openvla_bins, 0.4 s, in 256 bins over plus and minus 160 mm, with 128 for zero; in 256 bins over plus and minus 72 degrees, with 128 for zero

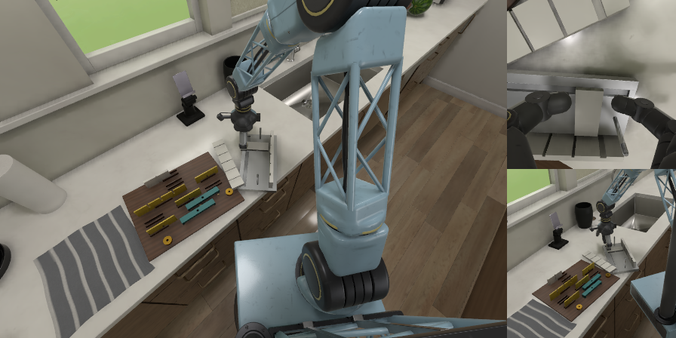R -38 -128 924, 0 53 85, 3 -84 53, 48, tips 0 -37 158, 30 125 157, 0 35 161, -30 125 157. Camera 1677, 0 -56 -83

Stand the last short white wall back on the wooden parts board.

133 129 128 128 128 128 81 128 128 128 128 128 128 128 128 128 128 128 128
